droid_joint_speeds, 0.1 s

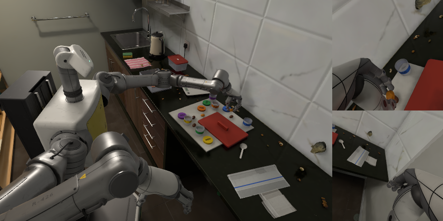R joints 76 122 -49 124 -73 70 -150, 402 -380 316, 0 0 -100, 100 0 0, 104, tips 9 -10 133, 25 112 135, 6 113 135, -11 113 131. L joints 61 49 -45 78 50 -73 41, 820 336 93, -1 -1 -100, -100 -9 1, 18, tips 16 -34 134, 26 -67 135, 7 -68 135, -11 -45 65. Torso joints 600. Base. Camera 389 -676 855, 3 79 -61, 100 0 4

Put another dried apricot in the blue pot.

[0.00, 0.00, 0.00, 0.00, 0.00, 0.00, 0.00, 0.00, 0.000, 0.000, 0.000, 0.000, 0.000, 0.000, 0.000, 0.000, 0.000, 0.000, 0.000, 0.000, 0.51, -0.65, -0.19, -1.30, 0.02, 0.35, -0.40, 0.97, 0.000, 0.000, 0.000, 0.000, 0.000, 0.000, 0.000, 0.000, 0.000, 0.000, 0.000, 0.000, 0.000, 0.000, 0.000, 0.00]
